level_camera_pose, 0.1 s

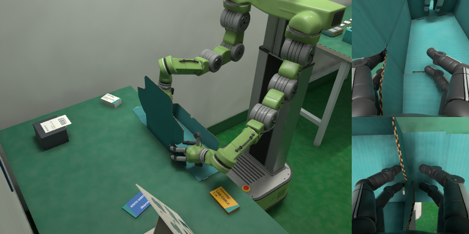R -65 994 1284, -15 98 -10, -55 0 83, 30, tips 19 -23 146, 18 23 147, -18 23 147, -18 -23 147. L 21 993 1049, -63 40 67, 77 24 59, 55, tips 18 35 147, 18 -36 147, -18 -36 147, -18 36 147. Base. Camera 1830, 1 62 79, 100 -1 0
R484749571485598490445500583030t500500500i500500500m500500500r500500500 L505748512437540567577524559055t500500500i500500500m500500500r500500500 B500500500

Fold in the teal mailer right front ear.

R484749570486598490445500583021t500504500i500495500m500494500r500505500 L505753513436541566577525559051i500503499r500508502
